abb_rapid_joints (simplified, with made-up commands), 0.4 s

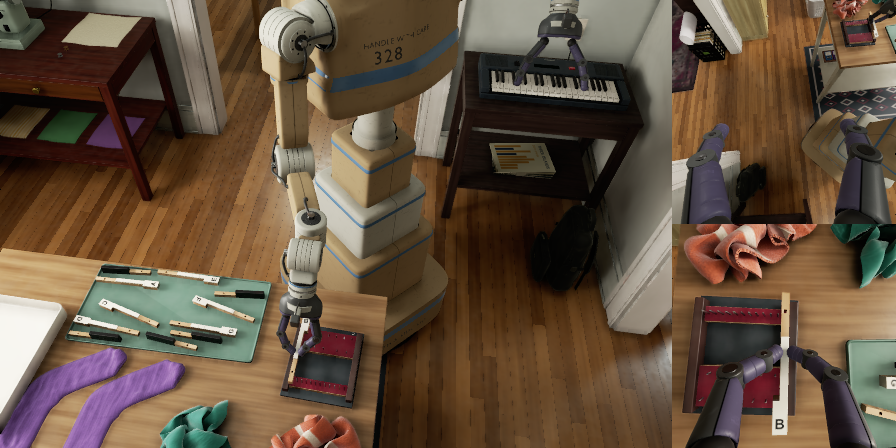R joints 8 6 23 83 21 -68 93, 385 -520 63, 29 -33 -90, -73 -68 1, 3, tips 0 -9 145, 0 10 146. L joints -12 135 22 143 -25 6 -144, 340 235 430, 42 -40 -82, -74 -67 -5, 126, tips 0 75 146, 0 -74 147. Torso joints 538. Base. Camera 892 -795 1149, -52 39 -76, 60 80 0
T_ROB_R: MoveAbsJ [8.1,6.2,22.8,83.4,20.9,-67.8,92.7], v10, fine, tool0;
T_ROB_R: g_MoveTo 2.5;
T_ROB_R: Set_thumb [0.0,-9.0,145.3];
T_ROB_R: Set_index [0.0,10.2,146.5];
T_ROB_L: MoveAbsJ [-11.7,135.1,21.7,142.6,-25.2,6.4,-144.1], v10, fine, tool0;
T_ROB_L: g_MoveTo 126.1;
T_ROB_L: Set_thumb [0.0,74.6,146.0];
T_ROB_L: Set_index [0.0,-74.1,146.5];
Set_torso [538.3];
Set_base [0.0,0.0,0.0];

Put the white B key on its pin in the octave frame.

T_ROB_R: MoveAbsJ [9.3,7.1,21.9,81.5,21.8,-68.5,93.0], v20, fine, tool0;
T_ROB_R: g_MoveTo 0.0;
T_ROB_R: Set_thumb [0.0,15.2,130.9];
T_ROB_R: Set_index [0.0,-26.1,122.3];
